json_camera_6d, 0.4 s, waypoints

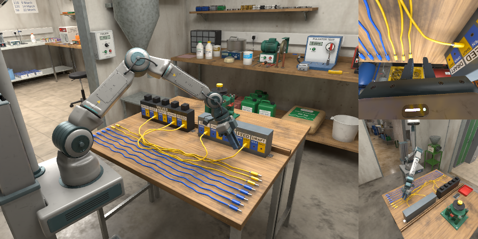R 249 112 1089, 47 87 15, 46 -38 81, 22. Base. Camera 664, -4 -91 -41
{"arm": {"position": [0.249, 0.112, 1.089], "rotation": [-0.758, 0.308, 0.575, 0.456, -0.380, 0.805], "gripper": 0.022}, "base": [0.000, 0.000, 0.000]}

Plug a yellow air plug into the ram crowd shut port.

{"arm": {"position": [0.326, 0.187, 1.035], "rotation": [-0.662, 0.249, 0.707, 0.624, -0.340, 0.704], "gripper": 0.022}, "base": [0.000, 0.000, 0.000]}
